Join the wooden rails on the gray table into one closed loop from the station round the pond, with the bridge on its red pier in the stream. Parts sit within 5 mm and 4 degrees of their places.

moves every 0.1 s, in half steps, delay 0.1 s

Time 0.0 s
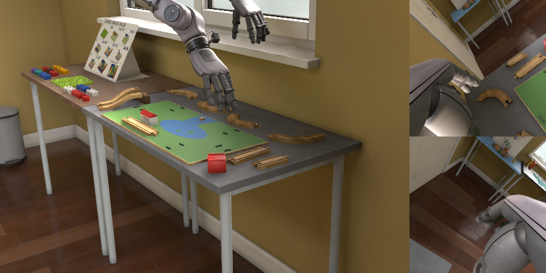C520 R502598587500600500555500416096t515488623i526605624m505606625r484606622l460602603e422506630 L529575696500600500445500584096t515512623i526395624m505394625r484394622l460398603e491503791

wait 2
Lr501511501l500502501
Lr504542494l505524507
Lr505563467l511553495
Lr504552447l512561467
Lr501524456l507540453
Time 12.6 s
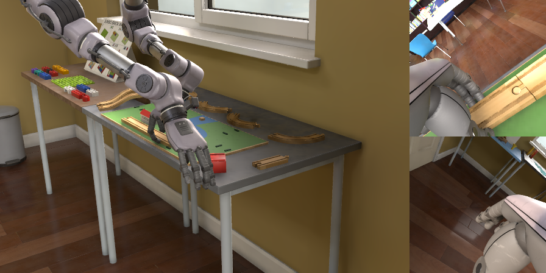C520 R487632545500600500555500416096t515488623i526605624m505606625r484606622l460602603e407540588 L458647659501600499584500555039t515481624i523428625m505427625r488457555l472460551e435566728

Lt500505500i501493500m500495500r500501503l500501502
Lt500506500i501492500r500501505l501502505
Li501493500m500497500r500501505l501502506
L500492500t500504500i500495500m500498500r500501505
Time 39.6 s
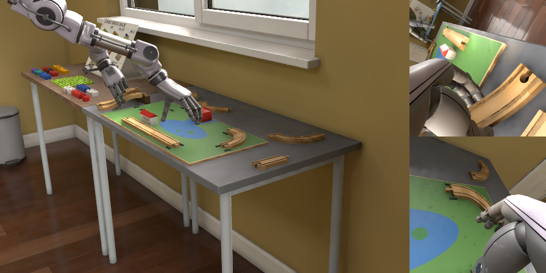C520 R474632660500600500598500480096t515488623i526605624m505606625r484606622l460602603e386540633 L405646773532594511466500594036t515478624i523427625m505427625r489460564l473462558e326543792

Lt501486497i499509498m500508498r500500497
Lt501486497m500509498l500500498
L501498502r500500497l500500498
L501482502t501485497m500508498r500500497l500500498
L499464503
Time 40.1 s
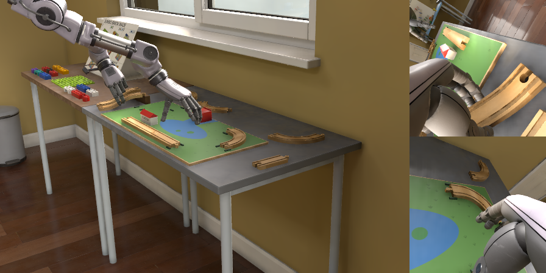C520 R474632659500600500598500480096t515488623i526605624m505606625r484606622l460602603e386540633 L405645773532594511466500594035t515478624i523428625m505428625r489460560l473462555e326543792

L498440501r500499497l500499498
L500424500
L500424500
L501436497r500499499l500499498
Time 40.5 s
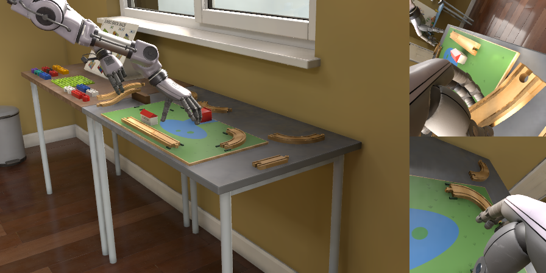C520 R474632660500600500598500480096t515488623i526605624m505606625r484606622l460602603e386540633 L405630774532594512466500594035t515478624i523428625m505428625r488459557l473461553e331524804

L500464496
hold
L499500498
hold
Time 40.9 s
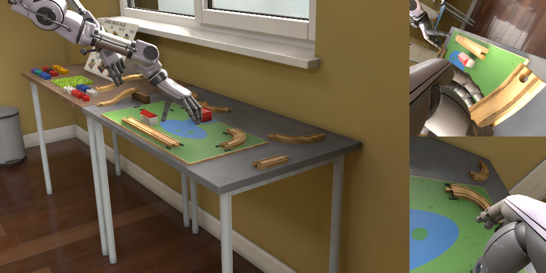C520 R474632659500600500598500480096t515488623i526605624m505606625r484606622l460602603e386540633 L405626773532594511466500594035t515478624i523428625m505428625r488458556l472460551e337515808

hold
B504497500
B510492500
B518485500
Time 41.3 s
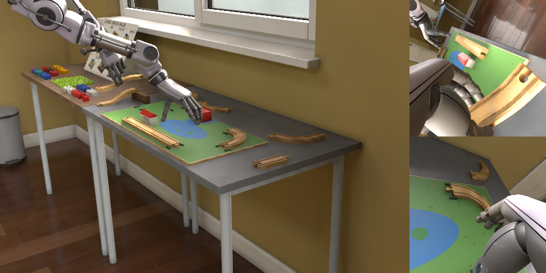C520 R474632659500600500598500480096t515488623i526605624m505606625r484606622l460602603e387540632 L406626772532594512466500594035t515478624i523428625m505428625r488458556l472460551e338515806

B525478500
B532472500
B538467500
B543463500
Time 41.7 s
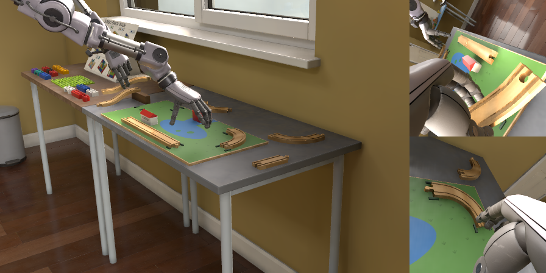C520 R483632647500600500598500480096t515488623i526605624m505606625r484606622l460602603e394540623 L415626761533594511466500594035t515478624i523428625m505428625r488458556l472460551e345515797

B548458500
B551456500
B554453500
B555453500
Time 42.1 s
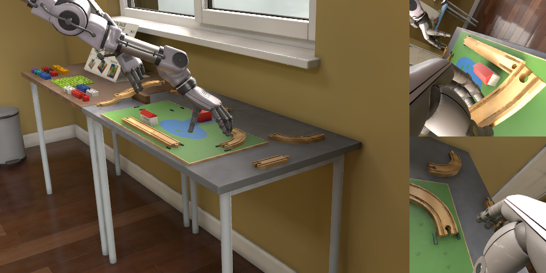C520 R499632627500600500598500480096t515488623i526605624m505606625r484606622l460602603e409540603 L431626740533594511466500594035t515478624i523428625m505428625r488458556l472460551e360515777

B556451500
B555453500
B552454500
B551456500
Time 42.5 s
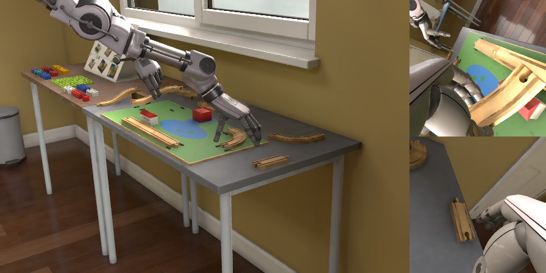C520 R518632603500600500598500480096t515488623i526605624m505606625r484606622l460602603e428540579 L449626716533594511466500594035t515478624i523428625m505428625r488458556l472460551e379515754

B548458500
B543463500
B537468500
B531473500
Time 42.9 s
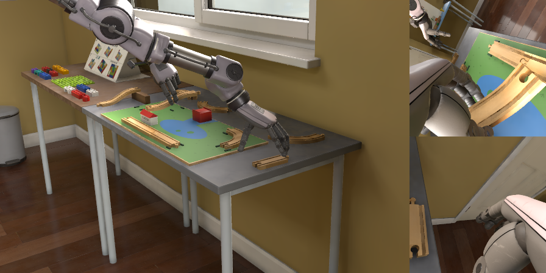C520 R535632581500600500598500480096t515488623i526605624m505606625r484606622l460602603e447540554 L466626694533594511466500594035t515478624i523428625m505428625r488458556l472460551e398515729

B524479500
B518485500
B510491500
hold
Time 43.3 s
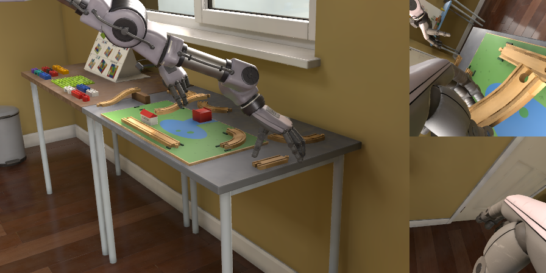C520 R541632573500600500598500480096t515488623i526605624m505606625r484606622l460602603e452540547 L472626686533594511466500594035t515478624i523428625m505428625r488458556l472460551e404515722

hold
hold
hold
hold
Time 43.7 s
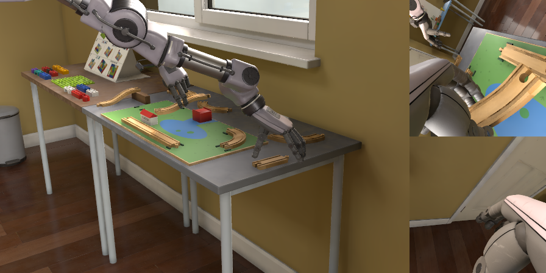C520 R541632573500600500598500480096t515488623i526605624m505606625r484606622l460602603e453540546 L472626686533594511466500594035t515478624i523428625m505428625r488458556l472460551e404515721

hold
hold
hold
L511500503500490500500
L522500506500478500500
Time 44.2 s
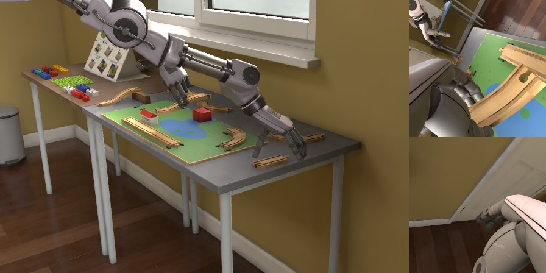C520 R541632572500600500598500480096t515488623i526605624m505606625r484606622l460602603e453540546 L472626686533594511466500594035t515478624i523428625m505428625r488458556l472460551e404515721

L528500504500466500500
L533500504502458499500
L535500505502452499500
L536500507501450497500
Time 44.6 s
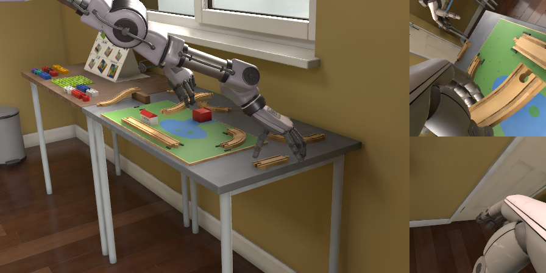C520 R541632572500600500598500480096t515488623i526605624m505606625r484606622l460602603e453540546 L478626687529594518448500585035t515478624i523428625m505428625r488458556l472460551e394526715

L536500507501450497500
L535500508501448497500
L534500506500448500500
L531500505500448500500
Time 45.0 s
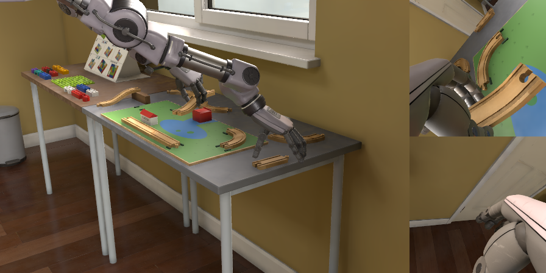C520 R541632572500600500598500480096t515488623i526605624m505606625r484606622l460602603e453540546 L485626689520594528419500558035t515478624i523428625m505428625r488458556l472460551e386544703

L534500506502448499500
L531502505502450499500
L531504505502448499500
L532504507500448500500
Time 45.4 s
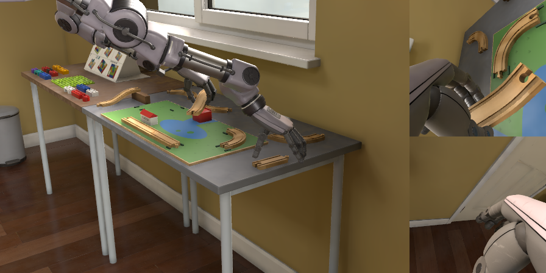C520 R541632572500600500598500480096t515488623i526605624m505606625r484606622l460602603e453540546 L491626691509594533403500526035t515478624i523428625m505428625r488458556l472460551e389556692

L532506507500448500500
L532510507502450499500
L531514505502450499500
L528518504500450500500
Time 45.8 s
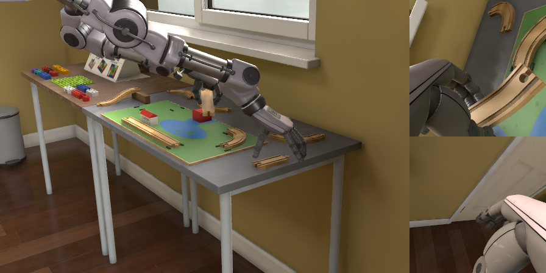C520 R541632572500600500598500480096t515488623i526605624m505606625r484606622l460602603e453540546 L497628692497594534401500489035t515478624i523428625m505428625r488458556l472460551e397566679

L526526508500448500500
L520532507502450499500
L514536504503458501500
L507536500501470502500
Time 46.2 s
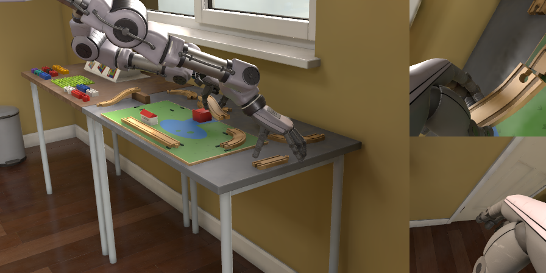C520 R541632572500600500598500480096t515488623i526605624m505606625r484606622l460602603e453540546 L501634693485594530411501455035t515478624i523428625m505428625r488458556l472460551e408572668

L504526502500482500500
L501512502
hold
hold
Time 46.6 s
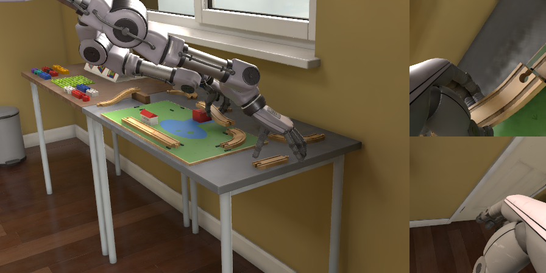C520 R541632572500600500598500480096t515488623i526605624m505606625r484606622l460602603e453540546 L502638693481594528416500445035t515478624i523428625m505428625r488458556l472460551e411573665

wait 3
L499498503
hold
L498500501
hold
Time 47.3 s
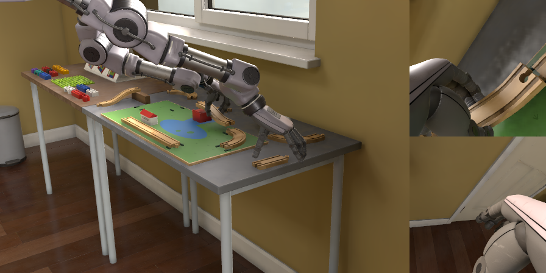C520 R541632572500600500598500480096t515488623i526605624m505606625r484606622l460602603e453540546 L502638694482594529416500445035t515478624i523428625m505428625r488458556l472460551e411573665

hold
L502504499501502502500
L502508496502502503500
L502508496504502502500
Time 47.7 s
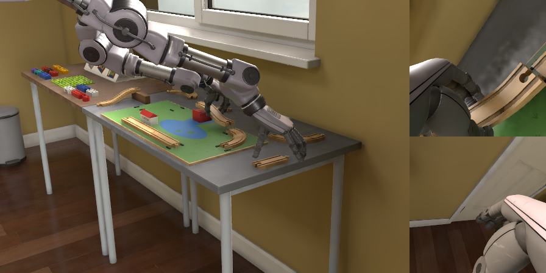C520 R541632572500600500598500480096t515488623i526605624m505606625r484606622l460602603e453540546 L502639693481594529416500446035t515478624i523428625m505428625r488458556l472460551e411573665

L501506497t500485497i500507499m500508497r500499500l500499500
L500508500
L500510500
L500510500
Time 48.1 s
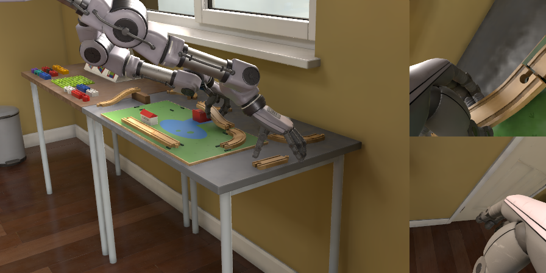C520 R541632572500600500598500480096t515488623i526605624m505606625r484606622l460602603e453540546 L502640693481593531416500447035t514479624i523428625m505428625r488457556l472460551e412573663

L500510500
hold
hold
hold
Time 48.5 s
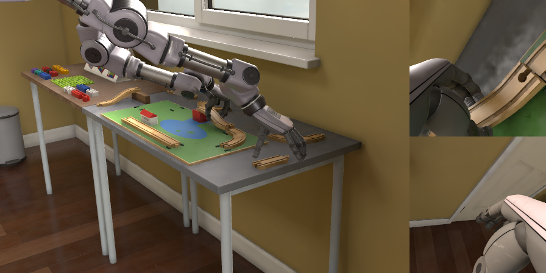C520 R541632572500600500598500480096t515488623i526605624m505606625r484606622l460602603e453540546 L502642693481593530416500446035t514479624i523428625m505428625r488457556l472460551e412573663

L500496500502498503500
L500490500505498504500t502485497
L501488497507498505500
L501490497506498503500
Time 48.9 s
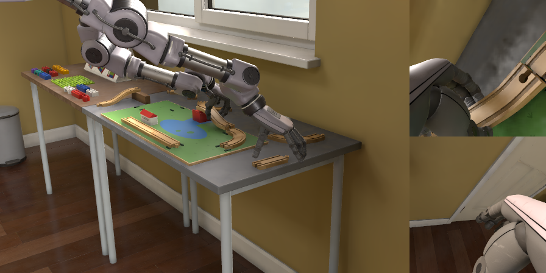C520 R541632572500600500598500480096t515488623i526605624m505606625r484606622l460602603e453540546 L502640693478592533416500446035t514479624i523428625m505428625r488457556l472460551e413574662

L502498499505498501500
L502506499
L500512500
L500512500
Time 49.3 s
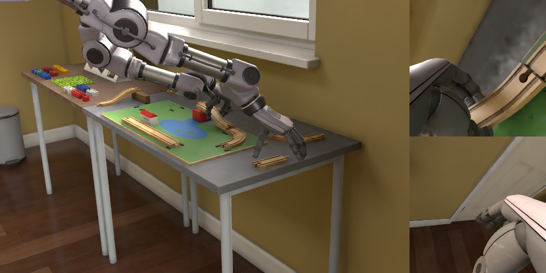C520 R541632572500600500598500480096t515488623i526605624m505606625r484606622l460602603e453540546 L502641693477591535417500445035t515479624i523428625m505429625r488457556l472460551e414574661

L500508500
hold
L500500500
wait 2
L500500500497500499500
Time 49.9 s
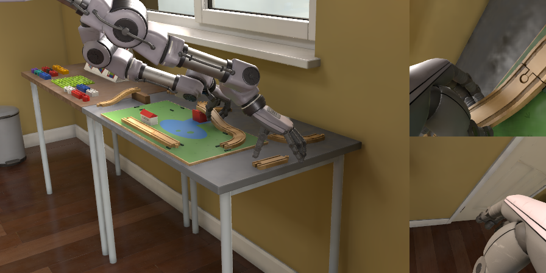C520 R541632572500600500598500480096t515488623i526605624m505606625r484606622l460602603e453540546 L502642693477591535417500445035t515479624i523428625m505429625r488457556l472460551e414574660

L501502502494502497500
L503502501491502496500
L501502502492502498500t502488498i500505499m500506498
L503504501t500496500i500502500m500502500
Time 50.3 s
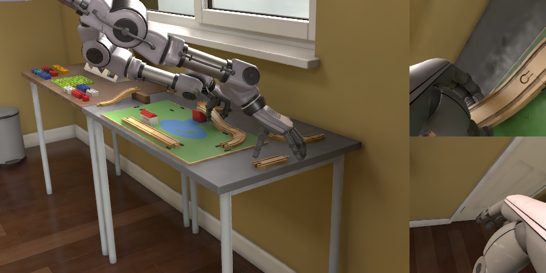C520 R541632572500600500598500480096t515488623i526605624m505606625r484606622l460602603e453540546 L502643693479593530416499446035t515479624i523428625m505429625r488457556l472460551e414574662

L503506501499500498500t500501500i500499500m500499500
L500506500
Li500499500m500499500
Lt500501500i500499500m500499500
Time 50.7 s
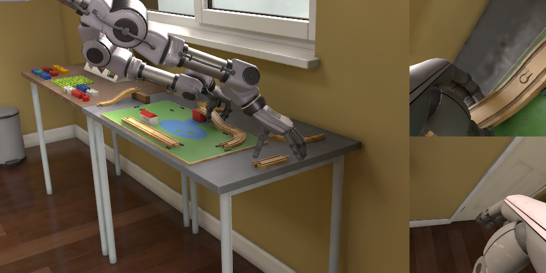C520 R541632572500600500598500480096t515488623i526605624m505606625r484606622l460602603e453540546 L503643693480593530416499446039t515481624i523427625m505427625r488457556l472460551e414574662

Lt500503500i500497500m500497500
Lt500505500i500495500m500495500r500501503l500501502
Lt500504500r500502506l500501504
Lt501500500i500499500m500499500r500503507l500501504
L500488500t500502500i500498500m500498500r500501506l500501505
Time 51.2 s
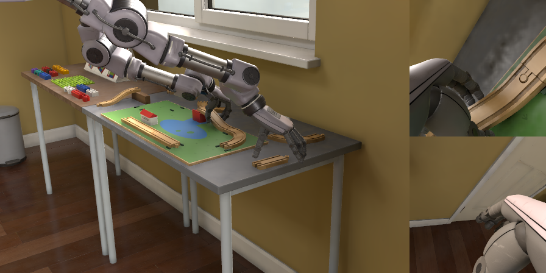C520 R541632572500600500598500480096t515488623i526605624m505606625r484606622l460602603e453540546 L503644693480593530416499446047t515485624i523423625m505423625r488458559l472460553e414574662

L500470500t500504500i500495500m500495500r500501504
L500444500t500505500l500501503
L500426500l500501502
L500422500r500500501
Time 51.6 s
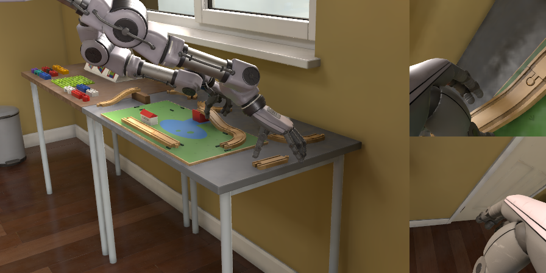C520 R541632572500600500598500480096t515488623i526605624m505606625r484606622l460602603e453540546 L503638693480593530416500446054t515488624i524419625m505418625r489460565l473461558e412573664

L502428499
L500452500
L500480500
hold
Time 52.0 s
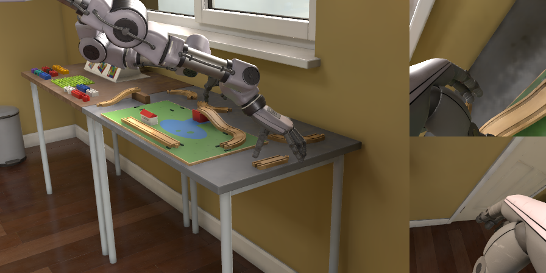C520 R541632572500600500598500480096t515488623i526605624m505606625r484606622l460602603e453540546 L503623693480593530416500446057t515489624i524418625m505417625r489460566l473462559e410571669

hold
hold
hold
B501500498
B506500490
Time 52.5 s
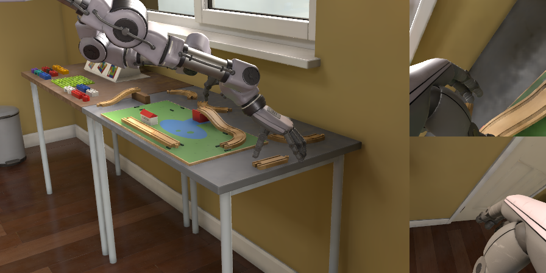C520 R541632572500600500598500480096t515488623i526605624m505606625r484606622l460602603e453540546 L503623693480593530416499446057t515489624i524418625m505417625r489460566l473462559e410571669

B515499477
B526497461
B536496447
B543495435
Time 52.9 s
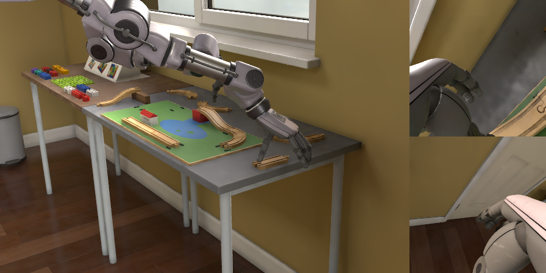C520 R544632563500600500597500475096t515488623i526605624m505606625r484606622l460602603e456540541 L513624685482593531413499451057t515489624i524418625m505417625r489460566l473462559e420571666

B547494428
B550493423
B550493424
B548494426
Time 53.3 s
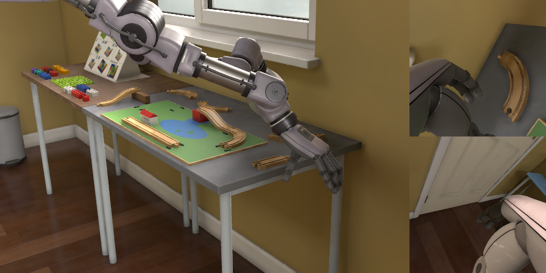C520 R556632518500600500588500453096t515488623i526605624m505606625r484606622l460602603e465540515 L553623645489593534404500472057t515489624i524418625m505417625r489460566l473462559e462571645

B544494432
L498500501 B539495441
B532496451
B522498466
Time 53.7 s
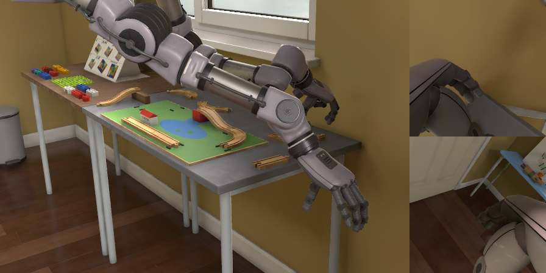C520 R557632485500600500579500439096t515488623i526605624m505606625r484606622l460602603e467540500 L576623610495593536401499488057t515489624i524418625m505417625r489460566l473462559e483571629

B512499482
hold
hold
hold
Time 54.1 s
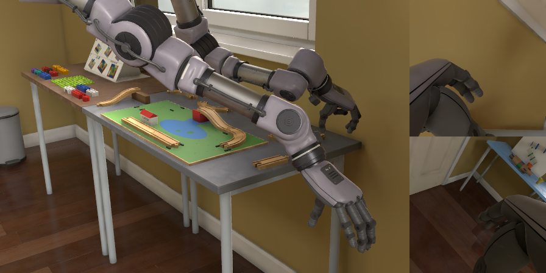C520 R556632472500600500575500434096t515488623i526605624m505606625r484606622l460602603e467540493 L583623595498593536400499495057t515489624i524418625m505417625r489460566l473462559e491571621

hold
hold
hold
hold
